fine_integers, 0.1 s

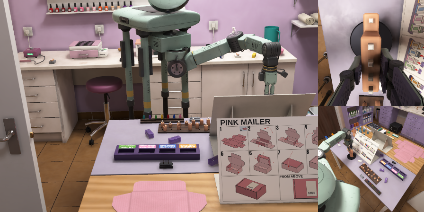R 780 154 152, -1 0 -100, 85 -53 -1, 25. Base. Camera 1973 -1147 830, -80 47 -38, 52 86 -4
77972,15438,15162,-27463,-15191,82,2537,0,0,0

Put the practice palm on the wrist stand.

77969,15436,15062,-27462,-15191,60,3757,7,23,1
